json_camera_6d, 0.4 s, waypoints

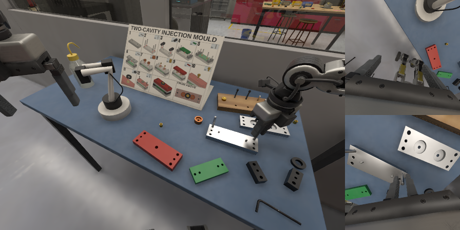R 283 55 443, 0 70 71, 95 -22 22, 18. L -269 -23 279, 0 70 71, 97 -18 18, 110. Base. Camera 1254, 0 -70 -71
{"right": {"position": [0.283, 0.055, 0.443], "rotation": [-0.312, -0.677, 0.666, 0.950, -0.222, 0.219], "gripper": 0.018}, "left": {"position": [-0.269, -0.023, 0.279], "rotation": [-0.259, -0.688, 0.679, 0.966, -0.183, 0.183], "gripper": 0.110}, "base": [0.000, 0.000, 0.000]}

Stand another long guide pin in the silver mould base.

{"right": {"position": [0.287, 0.015, 0.411], "rotation": [-0.313, -0.676, 0.667, 0.950, -0.224, 0.219], "gripper": 0.018}, "left": {"position": [-0.269, -0.023, 0.279], "rotation": [-0.259, -0.688, 0.678, 0.966, -0.183, 0.183], "gripper": 0.110}, "base": [0.000, 0.000, 0.000]}
